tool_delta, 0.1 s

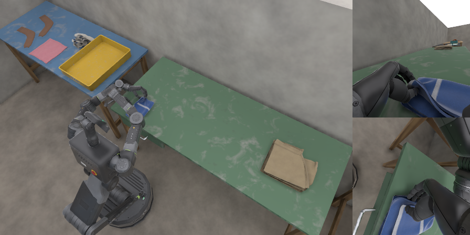R -476 1618 1155, 53 78 -32, -35 54 76, 18, tips 15 31 123, 21 64 126, 3 65 126, -14 70 124, -29 69 111. L -361 1612 1266, 53 69 -49, -85 46 -26, 19, tips 17 -31 124, 22 -65 127, 5 -65 126, -14 -67 122, -30 -69 111. Base. Camera 2458, -5 83 55, 100 6 0

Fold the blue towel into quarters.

R500501500498501500529t501484501i499513499m501512499r502508498l502508499 L499499499498498500529t498516500i499486498m499485499r502487499l502492499 B500500500
